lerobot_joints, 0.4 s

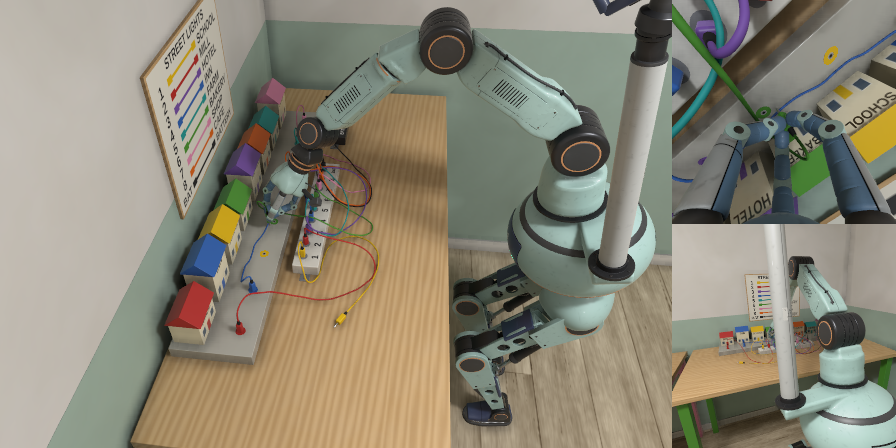R joints -2 38 89 39 17 -58, 649 67 831, 47 21 -86, 78 36 51, 5, tips 0 -6 145, 12 4 147, -12 4 147. Torso joints 211. Base. Camera 331 1077 1790, 11 -71 -69, -99 -13 -2
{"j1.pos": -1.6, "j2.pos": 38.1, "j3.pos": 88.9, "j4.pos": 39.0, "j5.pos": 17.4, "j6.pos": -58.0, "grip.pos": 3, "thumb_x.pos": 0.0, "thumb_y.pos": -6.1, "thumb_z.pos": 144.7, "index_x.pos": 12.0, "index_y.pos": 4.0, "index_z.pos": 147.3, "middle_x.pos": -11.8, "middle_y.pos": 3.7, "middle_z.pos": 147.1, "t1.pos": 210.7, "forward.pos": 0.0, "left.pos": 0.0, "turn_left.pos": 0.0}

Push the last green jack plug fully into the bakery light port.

{"j1.pos": -0.2, "j2.pos": 34.7, "j3.pos": 91.6, "j4.pos": 39.7, "j5.pos": 19.5, "j6.pos": -60.3, "grip.pos": 0, "thumb_x.pos": 0.0, "thumb_y.pos": -4.4, "thumb_z.pos": 143.9, "index_x.pos": 4.0, "index_y.pos": 2.0, "index_z.pos": 143.3, "middle_x.pos": -3.9, "middle_y.pos": 1.8, "middle_z.pos": 143.1, "t1.pos": 210.7, "forward.pos": -0.1, "left.pos": 0.0, "turn_left.pos": 0.0}
